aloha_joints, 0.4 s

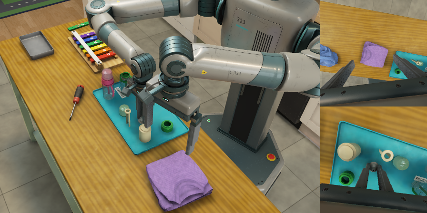R joints 82 46 -89 122 82 -88 -93, 506 -203 24, 0 0 -100, -18 -98 0, 24. L joints 113 12 -98 62 112 -98 51, 703 58 303, 0 0 -100, 0 -100 0, 128. Torso joints 564. Camera 1188 387 1002, -56 -42 -71, -63 77 4
[1.979, 0.206, -1.713, 1.089, 1.948, -1.706, 0.881, 1.00, 1.431, 0.796, -1.562, 2.126, 1.436, -1.541, -1.631, 0.19, 0.564]

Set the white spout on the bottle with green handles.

[1.978, 0.207, -1.713, 1.091, 1.948, -1.705, 0.883, 1.00, 1.511, 0.841, -1.515, 2.166, 1.540, -1.598, -1.640, 0.17, 0.565]
